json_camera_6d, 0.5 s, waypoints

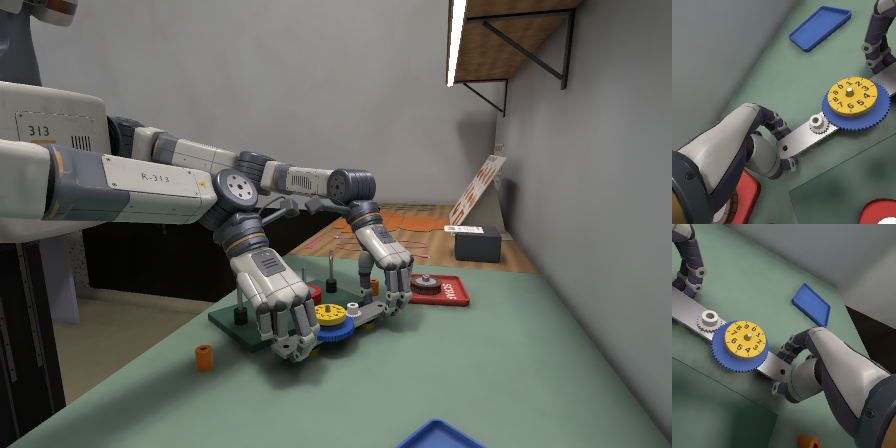R -65 167 523, 4 97 24, 72 14 -68, 33, tips 15 21 124, 24 70 125, 6 69 125, -10 40 66, -21 39 60. L 76 141 650, -4 98 17, -64 -16 75, 33, tips 15 -21 124, 24 -69 125, 6 -68 125, -10 -40 66, -21 -39 59. Base. Camera 1121, 0 -98 -20
{"right": {"position": [-0.065, 0.167, 0.523], "rotation": [0.698, -0.203, 0.687, 0.715, 0.143, -0.684], "gripper": 0.033, "thumb": [0.015, 0.021, 0.124], "index": [0.024, 0.070, 0.125], "middle": [0.006, 0.069, 0.125], "ring": [-0.010, 0.040, 0.066], "little": [-0.021, 0.039, 0.060]}, "left": {"position": [0.076, 0.141, 0.650], "rotation": [-0.770, 0.079, -0.633, -0.636, -0.158, 0.755], "gripper": 0.033, "thumb": [0.015, -0.021, 0.124], "index": [0.024, -0.069, 0.125], "middle": [0.006, -0.068, 0.125], "ring": [-0.010, -0.040, 0.066], "little": [-0.021, -0.039, 0.059]}, "base": [0.000, 0.000, 0.000]}

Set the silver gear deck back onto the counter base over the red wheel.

{"right": {"position": [-0.067, 0.138, 0.519], "rotation": [0.697, -0.203, 0.687, 0.715, 0.143, -0.684], "gripper": 0.016, "thumb": [0.016, 0.041, 0.119], "index": [0.023, 0.060, 0.123], "middle": [0.006, 0.062, 0.122], "ring": [-0.010, 0.040, 0.061], "little": [-0.021, 0.040, 0.055]}, "left": {"position": [0.074, 0.111, 0.646], "rotation": [-0.770, 0.079, -0.633, -0.637, -0.158, 0.755], "gripper": 0.016, "thumb": [0.017, -0.040, 0.119], "index": [0.023, -0.060, 0.123], "middle": [0.006, -0.060, 0.122], "ring": [-0.010, -0.040, 0.061], "little": [-0.021, -0.040, 0.055]}, "base": [0.000, 0.000, 0.000]}
